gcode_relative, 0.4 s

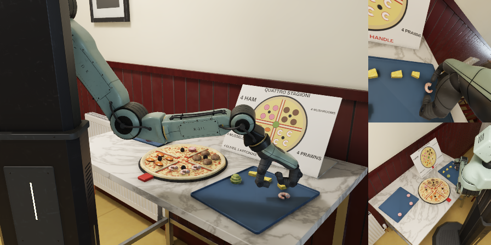R -4 -674 895, 1 1 -100, 5 -100 -1, 28, tips 22 24 129, 22 89 131, 8 52 89, -13 48 79. Base. Camera -917 -423 1390, 96 4 -29, 3 -100 -1

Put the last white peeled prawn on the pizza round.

G91 G1 X-9.4 Y-17.3 Z-6.6 A0.3 B-0.2 C-3.0 S27.4
